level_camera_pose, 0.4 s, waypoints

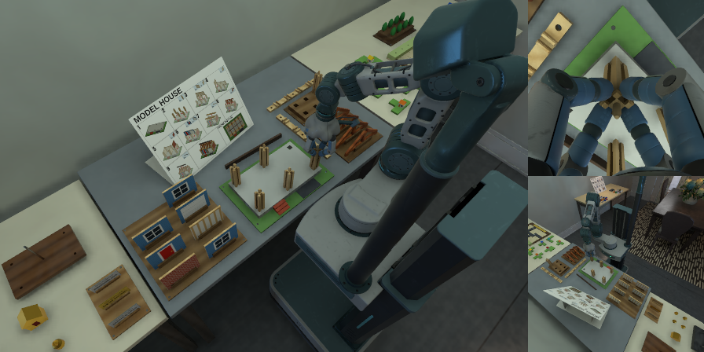R 183 877 713, -1 100 -1, -76 -1 -65, 17, tips 0 -17 157, 18 0 157, 0 19 157, -18 0 157. Base. Camera 1819, 0 82 57, 100 0 0
R546719428499600499424499435017t500500500i500500500m500500500r500500500 B500500500

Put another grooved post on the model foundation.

R546722428500600500424500436003t500505498i492498496m500492496r508498496
